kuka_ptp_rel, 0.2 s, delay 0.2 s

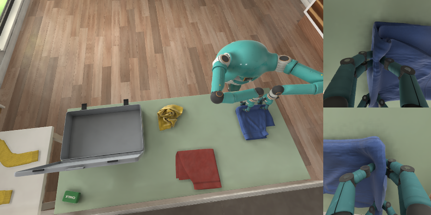R joints 117 44 -75 123 89 -89 -83, 378 -8 40, 7 1 -100, -99 -15 -7, 7, tips 0 -12 144, 12 12 146, -12 12 146. L joints 131 70 -96 141 -88 74 107, 356 138 39, 8 2 -100, 98 16 8, 7, tips 0 13 144, 12 -12 146, -12 -11 145. Torso joints 342. Base. Camera 953 -679 1269, -42 -1 -91, -3 100 0

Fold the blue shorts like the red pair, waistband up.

R: PTP_REL {A1 -0.01, A2 0.07, A3 0.26, A4 -0.22, A5 0.76, A6 -0.08, A7 -0.30}
R: GRIP(30.6)
R: SET_thumb({thumb_x 0.0, thumb_y -1.6, thumb_z 0.1})
R: SET_index({index_x 0.0, index_y 1.5, index_z 0.3})
R: SET_middle({middle_x 0.0, middle_y 1.7, middle_z 0.3})
L: PTP_REL {A1 0.00, A2 0.02, A3 0.19, A4 -0.31, A5 0.87, A6 -0.02, A7 -0.48}
L: GRIP(30.3)
L: SET_thumb({thumb_x 0.0, thumb_y 2.9, thumb_z -0.2})
L: SET_index({index_x 0.0, index_y -1.3, index_z 0.3})
L: SET_middle({middle_x 0.0, middle_y -1.0, middle_z 0.6})
